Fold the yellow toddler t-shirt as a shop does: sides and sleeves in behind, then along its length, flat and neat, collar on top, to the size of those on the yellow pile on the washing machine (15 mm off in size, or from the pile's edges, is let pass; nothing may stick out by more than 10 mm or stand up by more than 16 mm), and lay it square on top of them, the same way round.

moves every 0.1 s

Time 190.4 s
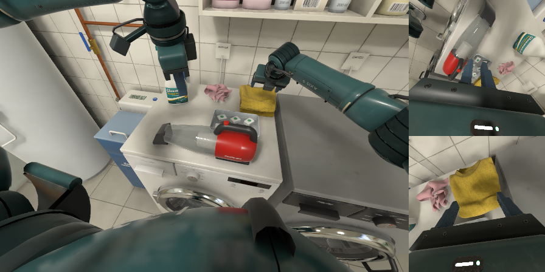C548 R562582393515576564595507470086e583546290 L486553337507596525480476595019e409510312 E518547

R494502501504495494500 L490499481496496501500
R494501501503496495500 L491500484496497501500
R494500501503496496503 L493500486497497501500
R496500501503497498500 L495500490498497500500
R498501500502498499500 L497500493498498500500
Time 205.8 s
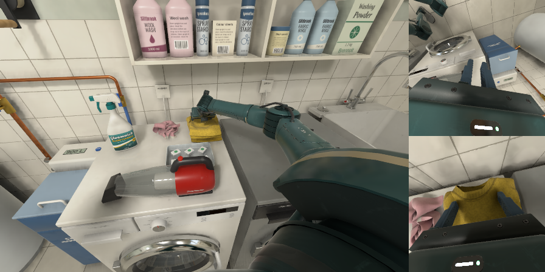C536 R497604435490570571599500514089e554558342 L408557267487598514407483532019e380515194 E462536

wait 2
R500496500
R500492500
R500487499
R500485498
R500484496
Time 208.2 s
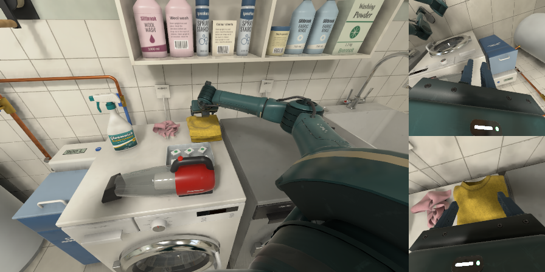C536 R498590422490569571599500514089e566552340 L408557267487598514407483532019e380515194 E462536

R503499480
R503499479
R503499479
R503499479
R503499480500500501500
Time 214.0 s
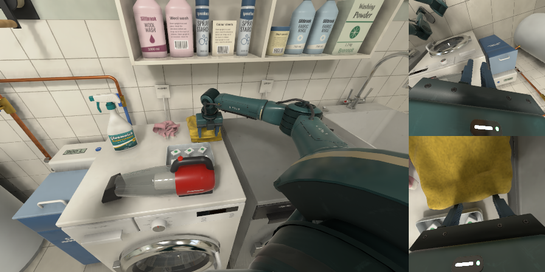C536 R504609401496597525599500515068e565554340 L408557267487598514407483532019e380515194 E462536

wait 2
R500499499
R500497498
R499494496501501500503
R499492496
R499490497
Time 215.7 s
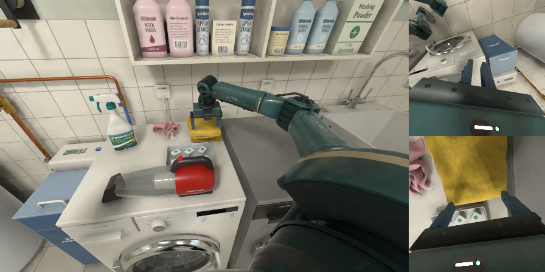C536 R502598402496596526599500514106e562551342 L408557267487598514407483532019e380515194 E462536

R498501510
R497501508
R498501506
hold
R500500501
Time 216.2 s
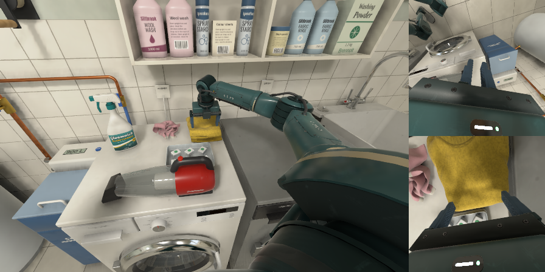C536 R501598406496597526599500514106e558551342 L408557267487598514407483532019e380515194 E462536

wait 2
R500501500
R500504500
R500506500
R500506500
R500505500
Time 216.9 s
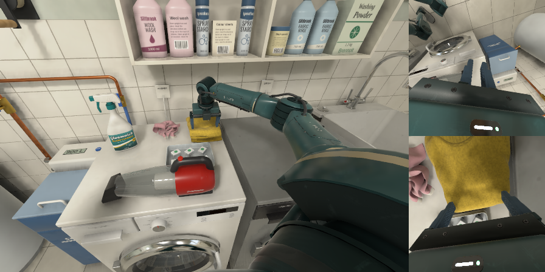C536 R501600406496596526599500514106e558552342 L408557267487598514407483532019e380515194 E462536

R500505501
R500506501
R500506500
R500506500
R500505500
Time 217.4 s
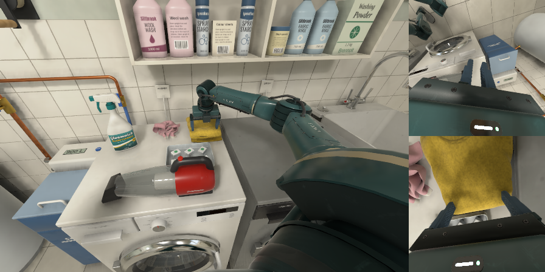C536 R501603406496596526599500514106e558553342 L408557267487598514407483532019e380515194 E462536

R500506500
R500506500
R500506500
R500505500
R500505500
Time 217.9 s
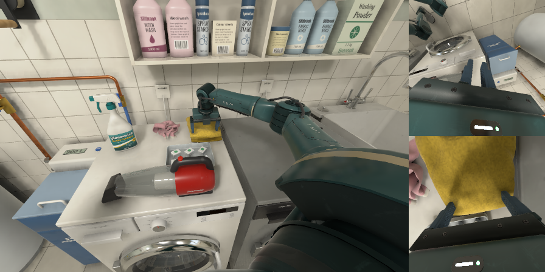C536 R501606406496596526599500514106e558554342 L408557267487598514407483532019e380515195 E462536

R500506501
R500507501
R500507500e499498501
R501508500499500499500
R500500501500500500500
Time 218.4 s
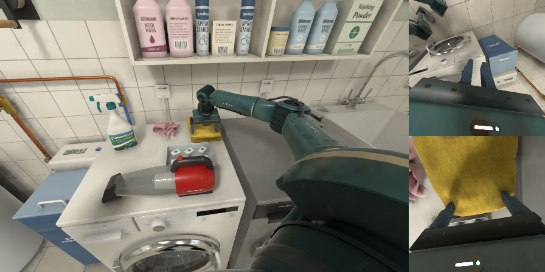C536 R500607407496596526599500514105e558553343 L408557267487598514407483531019e380515195 E462536

R500500500
hold
hold
hold
hold
R501499500499500499500
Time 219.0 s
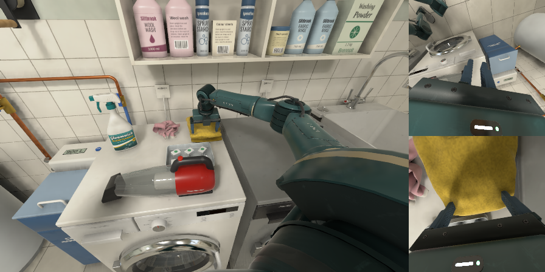C536 R501607407496596526599500514105e558553342 L408557267487598514407483532019e380515195 E462536

R501495500
R500490501499500499500
R500486501
R499485502501500500500
R500486503503500501500
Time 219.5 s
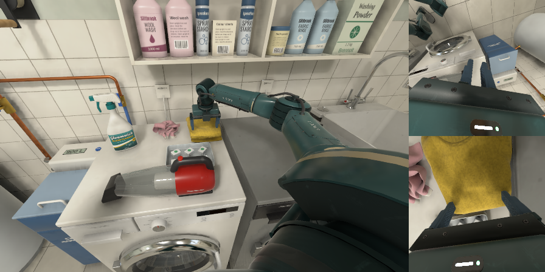C536 R501601407497596526599499514106e557551343 L408557267487598514407483532019e380515194 E462536

R499486505505500501500
R499486506508500501500
R498488507511499502500
R499489508513499502500
R499492507512500502500
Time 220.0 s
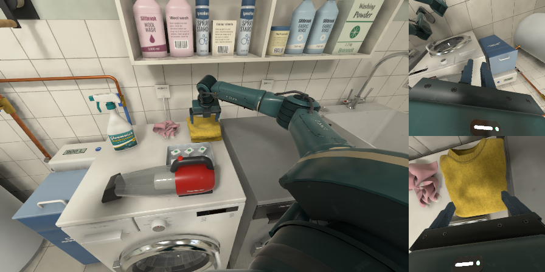C536 R500594411494590543599499515106e562549342 L408557267487598514407483532019e380515194 E462536

R499495505509500501500
R500498503505500501500
hold
hold
hold
R499500504501500500500
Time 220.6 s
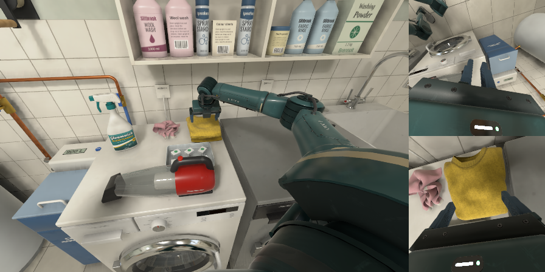C536 R500594412493587549599500515106e564550341 L408557267487598514407483532019e380515194 E462536

R498500510503500500500
R497501515504500500500
R497501518504500501500
R497501519504500501500
R497502519504500501500
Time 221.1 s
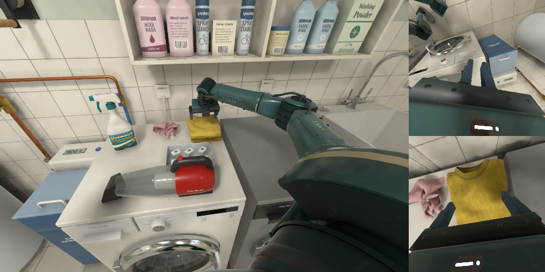C536 R499594419492584554599500514106e560551342 L408557267487598514407483532019e380515194 E462536

R497503517503500500500
R498504516502500500500
R498506514
R498508513501500500500
R498509510
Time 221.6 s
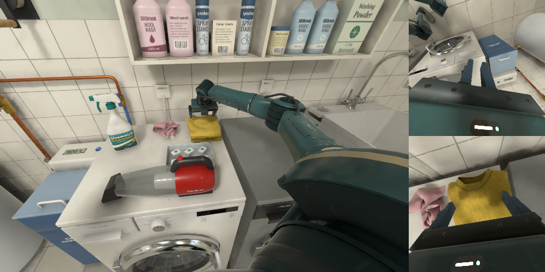C536 R497597428492582557599500514106e554552343 L408557267487598514407483532019e380515194 E462536

R499509506
R500505503
hold
R500500500
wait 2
R500502500
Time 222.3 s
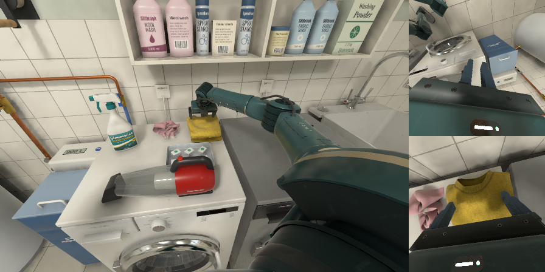C536 R497599429492582557599499514106e552553343 L408557267487598514407483532019e380515194 E462536

R500505500
R500506500
R500506500
R500506500
R500506500
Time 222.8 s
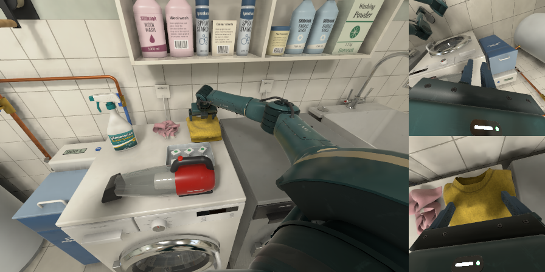C536 R497602430492582557599500514106e552554343 L408557267487598514407483532019e380515194 E462536

R500506500
R500506499
R500506499
R501506500
R500506500
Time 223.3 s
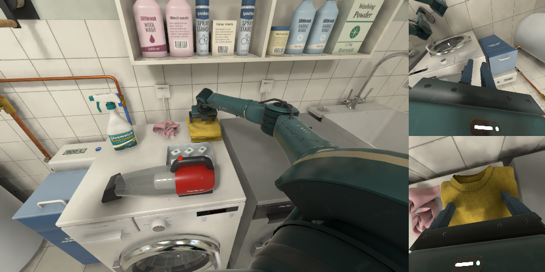C536 R497605429492582557599499514106e552555343 L408557267487598514407483532019e380515194 E462536

R500506500
R500507500
R501507500
R501509500
R501511500499500500500
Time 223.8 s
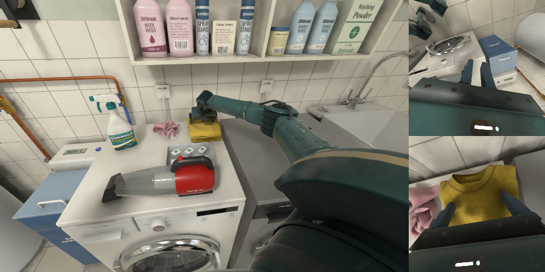C536 R497607430492581558599500514105e552556343 L408557267487598514407483532019e380515195 E462536

R500501501500500500500
R500501500499500500500
hold
hold
hold
hold
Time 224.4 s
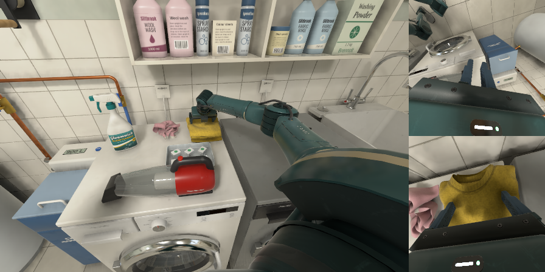C536 R497606430492581557599500514106e552556343 L408557267487598514407483532019e380515195 E462536

hold
R501502500499500500494
hold
hold
hold
R500503500500500500497
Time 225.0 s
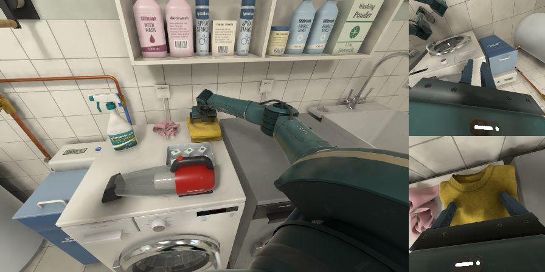C536 R497606430492582557599500514100e552556343 L408557267487598514407483532019e380515195 E462536

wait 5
R500501500500500500500
hold
hold
hold
R500500500
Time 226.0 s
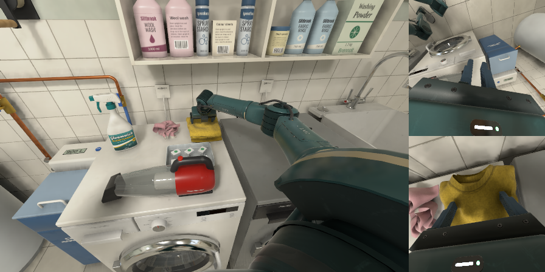C536 R497606430492581558599500514097e552556343 L408557267487598514407483532019e380515195 E462536

hold
hold
hold
R500501500500500500506
hold
hold
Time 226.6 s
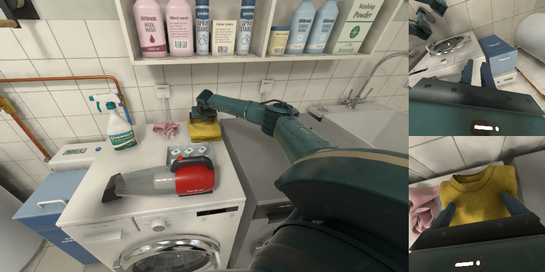C536 R497606429492581558599500515103e552556343 L408557267487598514407483532019e380515195 E462536

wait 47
R500501500500500500504
hold
hold
hold
hold
hold
R500498501499500500500
